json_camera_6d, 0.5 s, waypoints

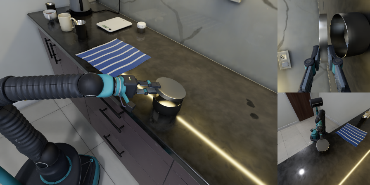R 60 -17 642, 92 3 39, -28 73 62, 14. Camera 539, 6 -72 -70
{"arm": {"position": [0.060, -0.017, 0.642], "rotation": [0.267, 0.683, -0.680, -0.284, 0.730, 0.622], "gripper": 0.014}}

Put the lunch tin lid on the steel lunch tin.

{"arm": {"position": [0.063, 0.002, 0.660], "rotation": [0.267, 0.683, -0.680, -0.264, 0.730, 0.630], "gripper": 0.000}}
